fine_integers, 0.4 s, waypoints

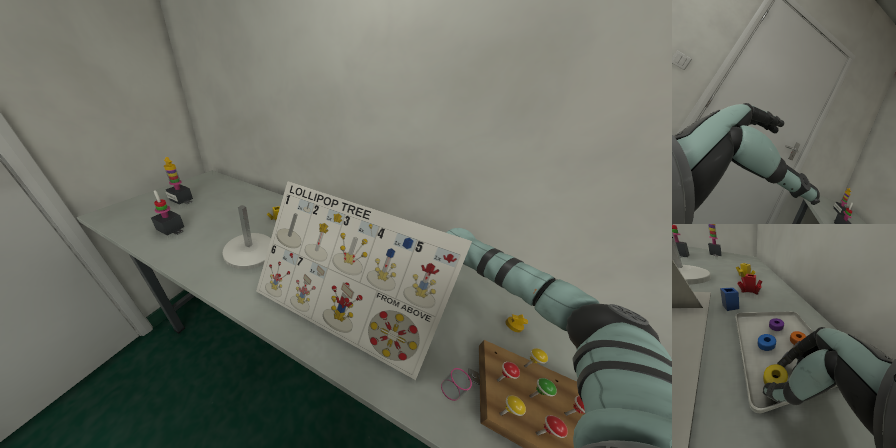R 564 -433 17, 3 55 -83, 100 -5 1, 15, tips 13 20 105, 13 57 105, 6 37 59. L 258 484 300, 88 -48 0, -44 -80 -41, 81, tips 13 10 103, 18 -89 104, 3 -89 105. Base. Head -24 24. Camera 190 -38 508, 73 -37 -58, -40 -91 9
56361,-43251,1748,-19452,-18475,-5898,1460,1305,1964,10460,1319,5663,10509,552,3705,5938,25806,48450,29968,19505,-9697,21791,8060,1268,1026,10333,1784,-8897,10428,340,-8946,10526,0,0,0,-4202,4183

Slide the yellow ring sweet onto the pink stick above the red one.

56395,-43270,2375,-19452,-18477,-5903,28,1387,3245,10168,1464,4484,10216,554,3709,5528,25802,48452,29969,19497,-9691,21800,8060,1267,1024,10334,1784,-8896,10429,340,-8945,10527,-13,-10,-3,-4198,4184
